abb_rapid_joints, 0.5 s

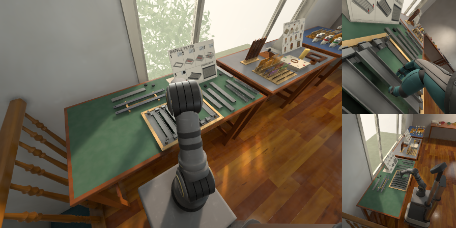R joints 11 28 -14 107 -46 39 101, 435 -262 41, -1 0 -100, 1 -100 0, 30, tips 13 18 105, 18 60 106, 3 60 105. Torso joints 483. Base. Camera 7 119 652, 56 -33 -76, -51 -86 0
MoveAbsJ [11.1,27.8,-14.3,107.3,-45.7,39.4,100.6], vmax, fine, tool0;
g_MoveTo 29.8;
Set_thumb [13.0,17.7,104.7];
Set_index [17.9,59.9,105.6];
Set_middle [3.3,60.3,105.3];
Set_torso [483.2];
Set_base [0.0,0.0,0.0];

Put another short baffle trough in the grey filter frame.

MoveAbsJ [10.3,30.4,-15.1,107.6,-46.9,37.3,103.2], vmax, fine, tool0;
g_MoveTo 15.4;
Set_thumb [13.0,24.7,103.7];
Set_index [16.9,54.9,104.6];
Set_middle [3.3,58.3,104.3];
Set_base [0.1,0.0,0.0];
